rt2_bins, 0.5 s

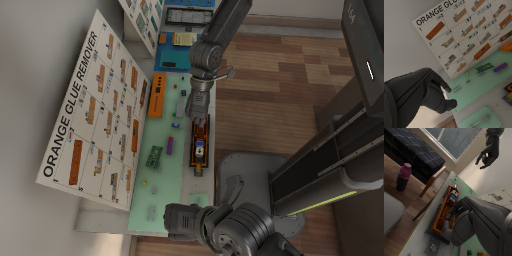R 349 -67 21, 0 0 -100, 12 99 0, 0, tips 15 33 90, 17 45 92, 5 38 54, -9 35 48, -18 34 44. L 383 220 128, 1 -21 -98, -100 0 -1, 9, tips 12 -24 105, 13 -55 105, 6 -36 62, -8 -34 55, -18 -32 50. Base. Camera 369 298 687, 1 -45 -89, -100 -6 2

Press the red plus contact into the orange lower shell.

0 128 128 127 128 128 128 254 128 128 128 128 128 128 128 128 128 128 128 128 128 128 128 128 128 128 128 128 128 225 128 128 128 128 128 128 128 128 128 128 128 128 128 128 128 128 128 128
